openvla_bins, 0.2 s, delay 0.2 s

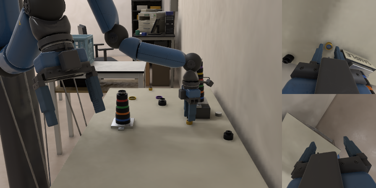R -127 37 569, 29 96 -3, -75 21 -63, 94. L 201 90 1194, 1 95 30, -18 -29 94, 40. Base. Camera 480, -1 -95 -30

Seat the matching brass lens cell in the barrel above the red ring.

128 128 128 128 128 128 255 128 131 129 128 128 128 108 128 128 128
